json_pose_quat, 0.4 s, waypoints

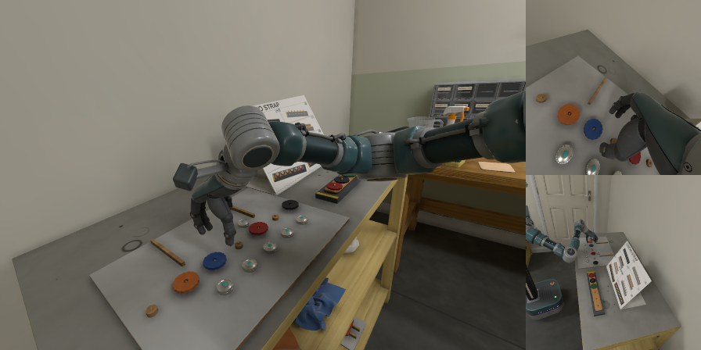R 575 -102 78, 1 0 -100, 98 -21 1, 57, tips 15 11 124, 24 83 126, 6 83 125, -10 40 66, -22 39 59. Base. Camera 283 194 352, 47 -80 -37, -88 -47 -9
{"arm": {"position": [0.575, -0.102, 0.078], "rotation": [0.003, 0.779, 0.627, 0.002], "gripper": 0.057, "thumb": [0.015, 0.011, 0.124], "index": [0.024, 0.083, 0.126], "middle": [0.006, 0.083, 0.125], "ring": [-0.010, 0.040, 0.066], "little": [-0.022, 0.039, 0.059]}, "base": [0.000, 0.000, 0.000]}

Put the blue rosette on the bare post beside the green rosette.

{"arm": {"position": [0.580, -0.086, 0.053], "rotation": [0.004, 0.779, 0.627, 0.006], "thumb": [0.015, 0.010, 0.124], "ring": [-0.010, 0.041, 0.065], "little": [-0.021, 0.039, 0.059]}}
